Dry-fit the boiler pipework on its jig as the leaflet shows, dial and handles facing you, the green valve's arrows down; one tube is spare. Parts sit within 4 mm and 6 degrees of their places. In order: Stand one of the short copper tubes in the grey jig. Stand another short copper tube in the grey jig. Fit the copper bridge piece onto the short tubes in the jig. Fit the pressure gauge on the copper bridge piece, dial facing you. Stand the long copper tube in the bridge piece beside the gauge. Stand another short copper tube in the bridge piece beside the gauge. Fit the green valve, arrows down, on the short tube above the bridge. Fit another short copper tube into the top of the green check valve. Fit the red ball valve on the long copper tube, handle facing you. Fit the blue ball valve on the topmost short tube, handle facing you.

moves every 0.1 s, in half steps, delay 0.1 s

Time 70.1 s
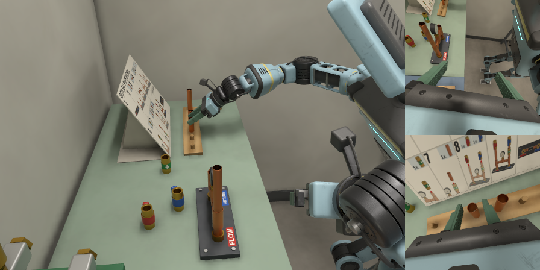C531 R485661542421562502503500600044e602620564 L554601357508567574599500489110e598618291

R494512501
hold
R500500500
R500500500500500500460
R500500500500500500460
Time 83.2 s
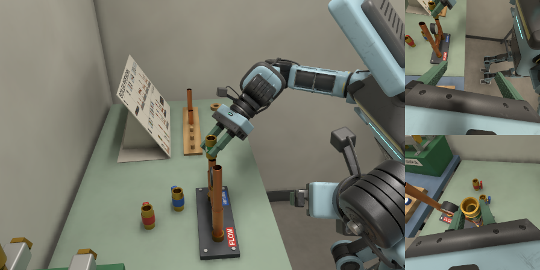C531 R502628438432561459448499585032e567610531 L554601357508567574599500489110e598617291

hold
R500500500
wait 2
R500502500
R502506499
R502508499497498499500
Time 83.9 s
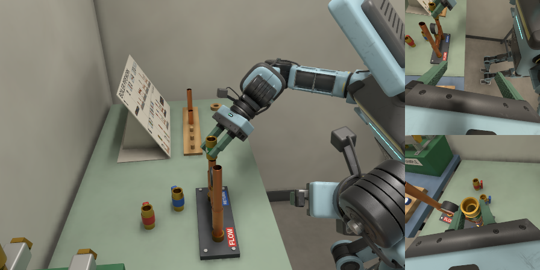C531 R502628438432561459448500585032e567610531 L554600357508567574599500489110e598617291

R500508500
R498508501500500500500
R500510500
R502510499
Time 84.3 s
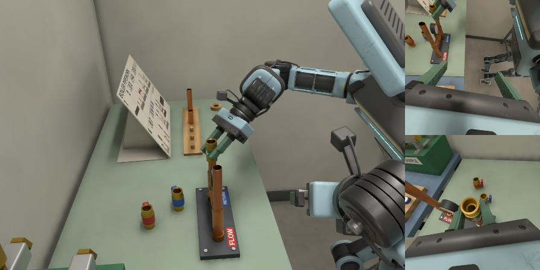C531 R502630438433561458447500585032e567611532 L554600357508567574599500489110e598617291

R501508502
R501508502
R500510500
R500514500
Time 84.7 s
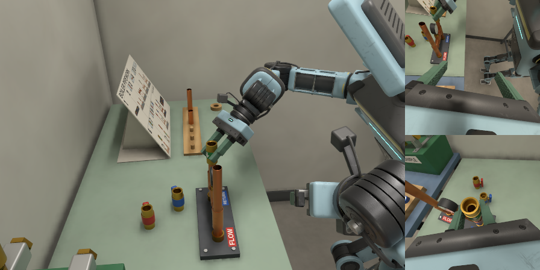C531 R502632438432560458447500585032e567613532 L554600357508567574599500489110e598617291

R500514500
R500518500
R498500501500500500500
R498500501502500499500
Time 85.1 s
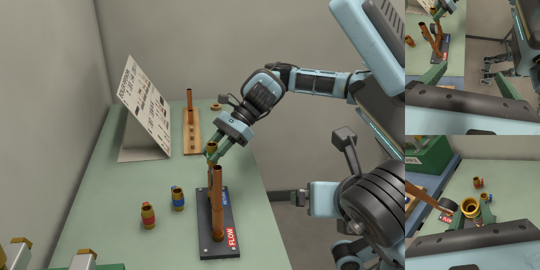C531 R502632437432559457447501585032e567614532 L554600357508567574599500489110e598617291

hold
hold
hold
R500500500
R500502500500500500511
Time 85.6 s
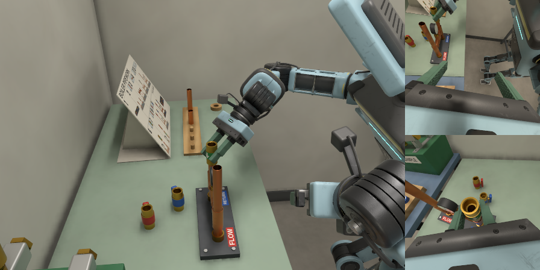C531 R502632438432560458447500585032e567613532 L554600357508567574599500489110e598617291

R500500500501500497500
R500498500
R500494500
hold
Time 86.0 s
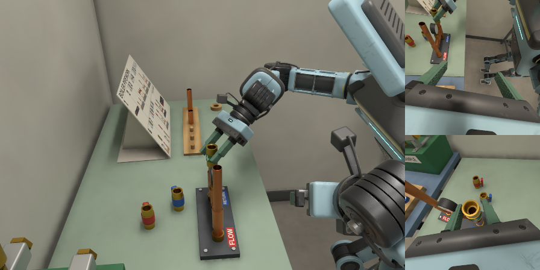C531 R502632438433561458447501585043e567613532 L554600357508567574599500489110e598617291

R500498500
hold
hold
R500500500500500500513
hold
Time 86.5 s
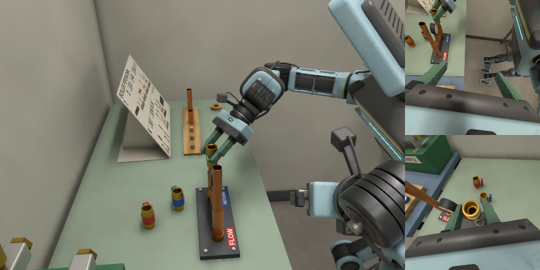C531 R502631438433561458447501585045e567613532 L554600357508567574599500489110e598617291

hold
hold
hold
R507484505
R518462513
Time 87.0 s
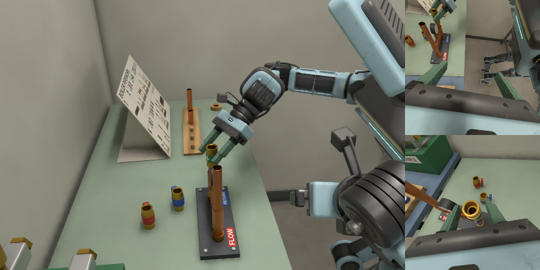C531 R502631438433561458447501585056e567613532 L554601357508567574599500489110e598617291

R527440524
R533428535
R524442560500506500500e531470544
R507466587501514502500e541482555
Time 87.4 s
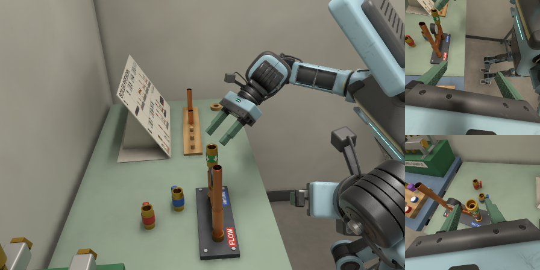C531 R508618444432560458448501585056e570607536 L554600357508567574599500489110e598617291

R492490602500518500500e548496558
R485508606500518500500e551504556
R481520606502518499500
R478522606502518499500
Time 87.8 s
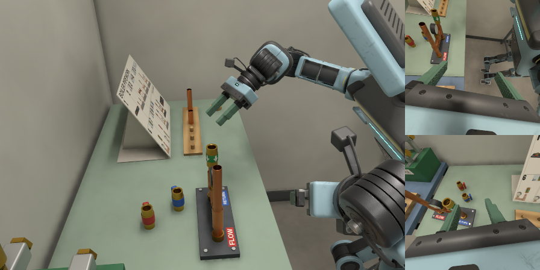C531 R507617467427560468460500591056e580606548 L554600357508567574599500489110e598618291

R477522604500518500500
R478524606500518500488
R480526605500518500500
R480528605500518500500e546506530
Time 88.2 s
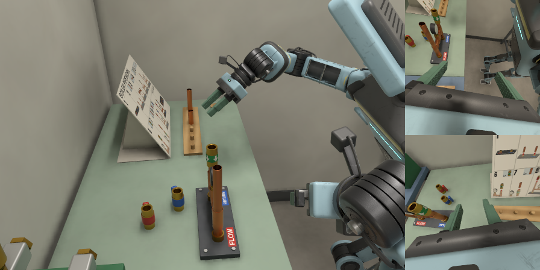C531 R502622490424561478472500596044e591609558 L554601357508567574599500489110e598618291

R481528602500518500500e544506526
R481530602500518500500e539506522
R481534602500518500500
R481536602500516500500
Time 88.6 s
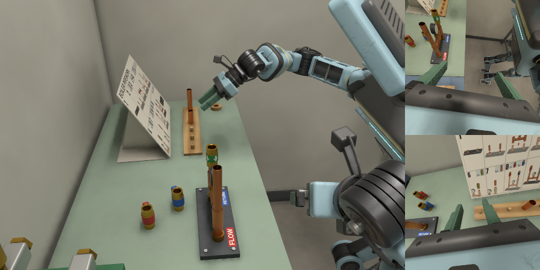C531 R498628512421561488485500599044e601611564 L554601357508567574599500489110e599617291

R481538602500516500500
R481540599501518502500
R483542598503518501500
R483542598502518499500
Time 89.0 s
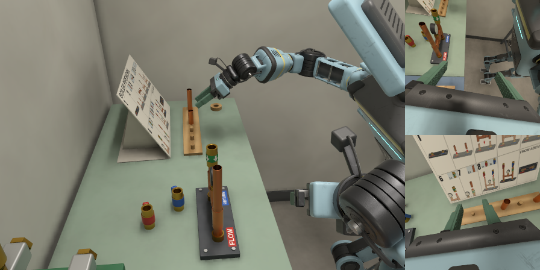C531 R494637535420560499498500600044e607614567 L554600357508567574599500489110e598617291

R483542594500518500500e509500504
R484542587500518500500e503502501
R487538564500512500500
R493536541
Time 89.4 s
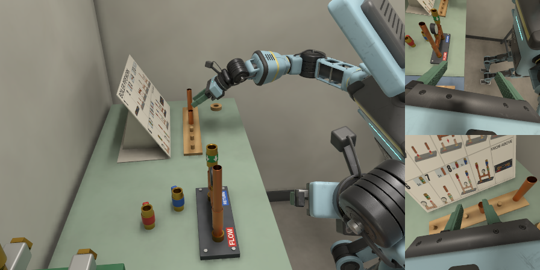C531 R490646554421561509511500599044e609615567 L554600357508567574599500489110e598618291

R497526520
R499510507
hold
hold
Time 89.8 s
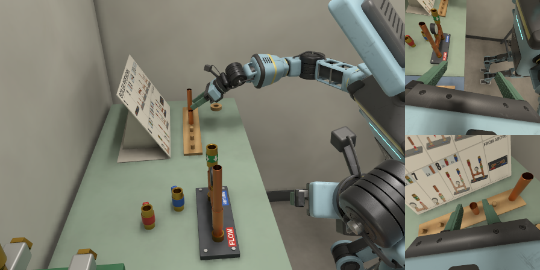C531 R489651558421561509512500599044e609616567 L554601357508567574599500489110e599617291

hold
R491520500
R480538502
R476546502
R476542502
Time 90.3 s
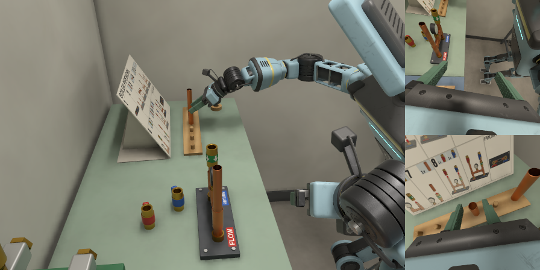C531 R487656559421561509512500599044e607618566 L554600357508567574599500489110e599617291

R480536502
R487524501
R494512501
hold
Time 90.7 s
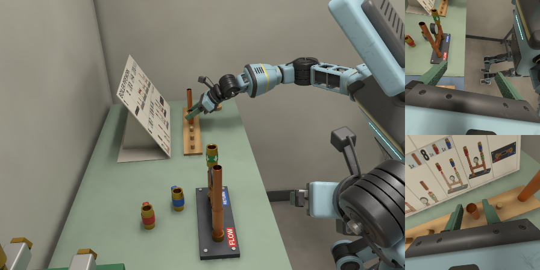C531 R483663559421561509512500599044e603621564 L554600357508567574599500489110e598617291

R500500500
R500500500500500500460
R500500500500500500460
R500498500500500500462
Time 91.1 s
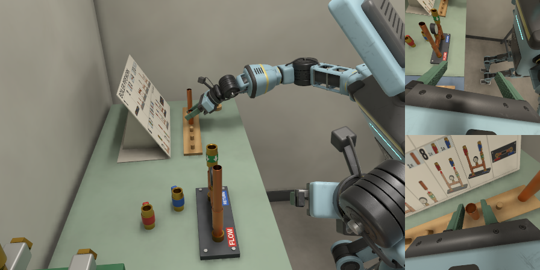C531 R483663559421561510512500599030e602621564 L554600357508567574599500489110e599617291

hold
hold
R500500500
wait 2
R500474500
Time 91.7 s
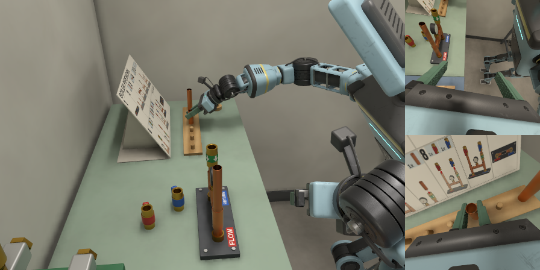C531 R483663559421561510512500599021e602621564 L554600357508567574599500489110e599617291

R501446497
R503424485
R506418465e499472503
R509424438500492500500e498474501
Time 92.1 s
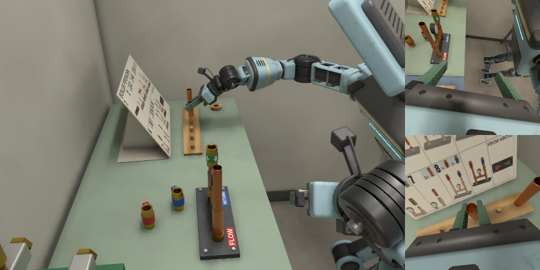C531 R483651557421561510512500599021e603618565 L554600358508567574599500489110e598617291

R512438418500484500500e497484499
R514450405500484500500e495486498
R515456398499486498500
R514458397499486498500
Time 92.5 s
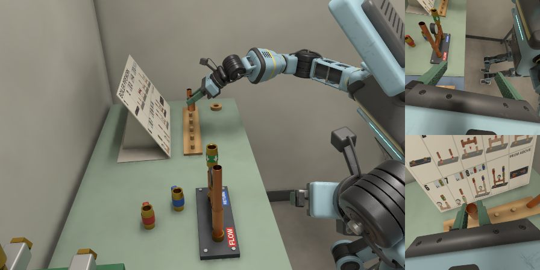C531 R486638538421561502502500600021e602614565 L554601357508567574599500489110e599617291

R515458398500484500500
R516462400500484500500
R517462397498486501500
R516464396498486501500e465486478
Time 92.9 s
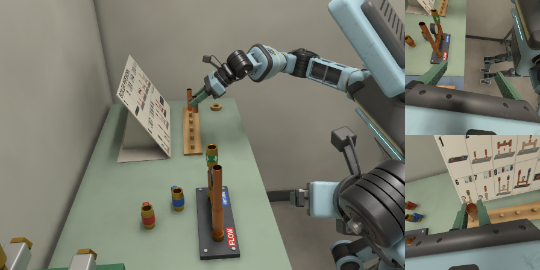C531 R489629516421561493491500600021e597612562 L554600358508567574599500489110e598618291

R515464398500486500500e464482476
R517466397500486500500e458480469
R517468395500486500500
R517470395500484500500
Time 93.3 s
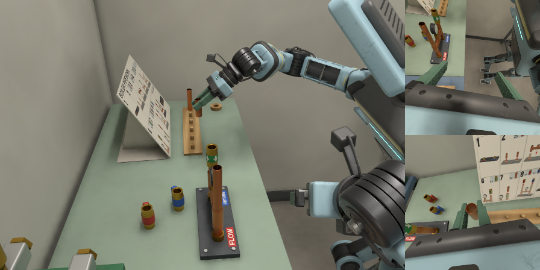C531 R493621493422561485481500598021e589609556 L554600357508567574599500489110e598618291

R517474395500484500500
R516476393500484500500e454482454
R516476393500484500500e453482448
R517480395499486498500e457480446
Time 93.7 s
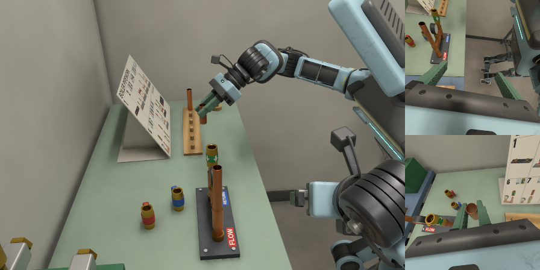C531 R497615469424561475469500595021e579605547 L554601358508567574599500489110e598618291

R517482395497486499500 Le500500500
R517484397498484501500
R515492407500484500500e468492449
R513498431501488502500e478488460
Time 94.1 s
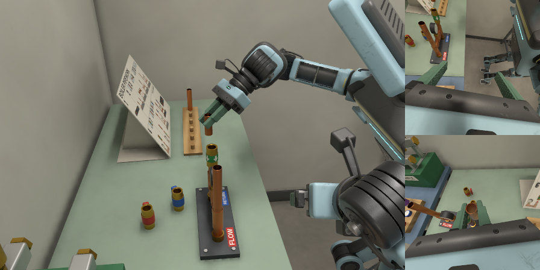C531 R501611447428561467458501591021e569603534 L554601357508567574599500489110e598618291

R508512457
R505512479
R501506493
hold
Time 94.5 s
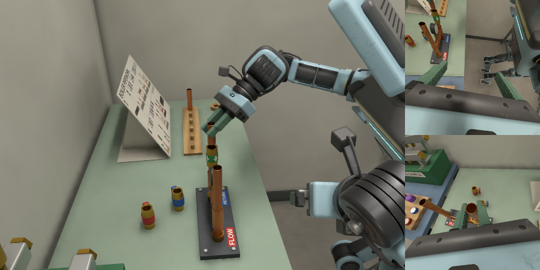C531 R502613438429561464455500589021e566602528 L554601357508567574599500489110e598618291

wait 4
R500502500
R499506498
R499508498499500498500
R500510500
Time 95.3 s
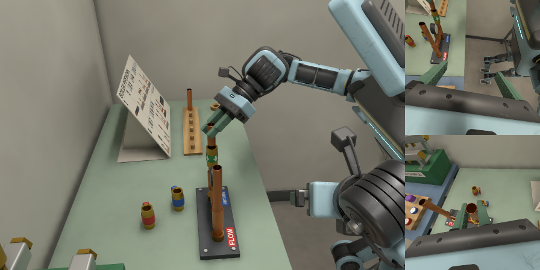C531 R502614438429561464455500589021e565602528 L554600357508567574599500489110e598618291

R500512500
R500512500
R500510500
R500510500
